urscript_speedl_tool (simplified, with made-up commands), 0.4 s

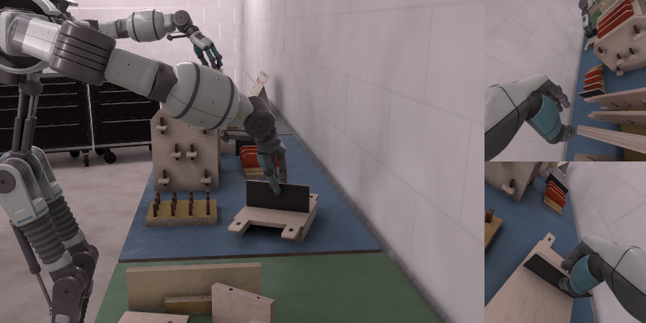R 97 447 1351, 20 98 -7, 35 0 94, 4, tips 21 46 153, 34 70 154, 9 70 154. L -139 182 2288, 34 93 14, -62 11 78, 43, tips 22 -25 153, 34 -88 154, 9 -88 154. Base. Camera 565, 0 26 96, 100 1 0

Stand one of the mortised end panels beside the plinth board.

right: speedl(in_tool([0.000, 0.000, 0.000, 0.00, 0.00, 0.00]), a=5)
right: rq_move(255)
right: set_thumb([0.000, 0.000, 0.000])
right: set_index([0.000, 0.000, 0.000])
right: set_middle([0.000, 0.000, 0.000])
left: speedl(in_tool([0.055, 0.075, 0.012, 0.17, -0.15, 0.65]), a=5)
left: rq_move(166)
left: set_thumb([0.000, 0.003, 0.001])
left: set_index([0.001, -0.009, 0.001])
left: set_middle([0.000, -0.007, 0.001])
set_base([0.000, 0.000, 0.000])
